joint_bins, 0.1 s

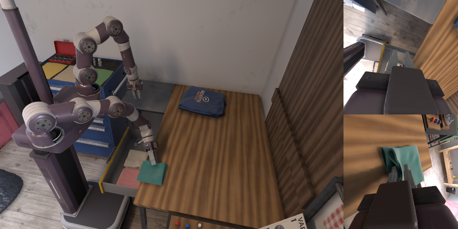R joints -48 102 -7 55 124 -62 -93, 475 28 839, 42 -63 -65, -12 -75 65, 20. L joints 47 12 45 113 112 -2 -60, 259 418 1011, 8 14 -99, 98 16 10, 20. Torso joints 856. Base. Camera 691 -748 1865, -12 76 -64, 98 19 3

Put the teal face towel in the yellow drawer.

127 127 128 129 128 128 128 54 128 128 128 128 128 128 128 54 128 128 128 128
